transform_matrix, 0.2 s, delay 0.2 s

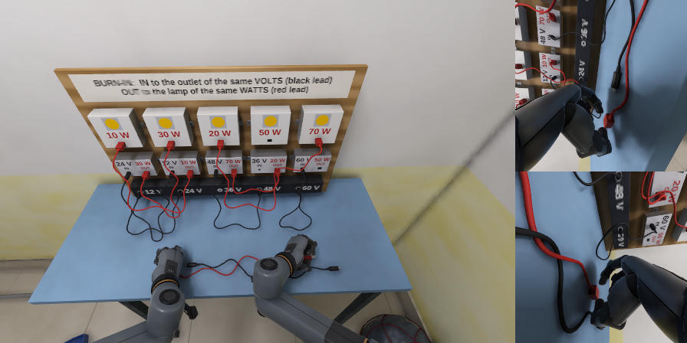R 449 -156 19, 4 -71 -71, 97 -13 19, 15, tips 17 25 107, 26 68 109, 6 44 75, -13 40 67. L 408 305 19, 27 66 -71, -96 19 -19, 15, tips 17 -25 108, 26 -68 109, 6 -44 75, -13 -40 66. Base. Camera 131 2 726, 70 2 -72, 3 -100 0
right matrix: 0.226 0.973 0.044 0.449 0.695 -0.129 -0.707 -0.156 -0.683 0.190 -0.705 0.019; gripper: 0.015; thumb: 0.017 0.025 0.107; index: 0.026 0.068 0.109; middle: 0.006 0.044 0.075; ring: -0.013 0.040 0.067
left matrix: -0.006 -0.964 0.265 0.408 -0.731 0.185 0.657 0.305 -0.682 -0.190 -0.706 0.019; gripper: 0.015; thumb: 0.017 -0.025 0.108; index: 0.026 -0.068 0.109; middle: 0.006 -0.044 0.075; ring: -0.013 -0.040 0.066
base: 0.000 0.000 0.000

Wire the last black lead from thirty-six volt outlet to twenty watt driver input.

right matrix: 0.225 0.973 0.045 0.448 0.697 -0.129 -0.706 -0.155 -0.681 0.191 -0.707 0.002; thumb: 0.017 0.024 0.107
left matrix: -0.004 -0.964 0.266 0.408 -0.731 0.184 0.657 0.304 -0.682 -0.191 -0.706 0.003; thumb: 0.017 -0.024 0.107
